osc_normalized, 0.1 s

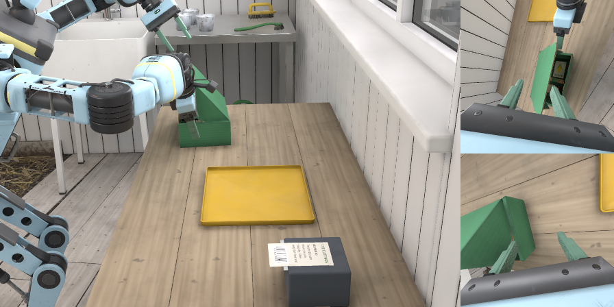R 577 -133 95, 25 30 -92, -14 -93 -34, 80. L 570 56 296, 47 -33 -82, -83 13 -54, 55. Base. Camera 350 -1670 669, 19 90 -40, 97 -22 -3

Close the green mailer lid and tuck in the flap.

[0.000, 0.000, 0.000, 0.000, 0.000, 0.000, -0.44, 0.000, 0.000, 0.000, 0.000, 0.000, 0.000, 0.01, 0.000, 0.000, 0.000]
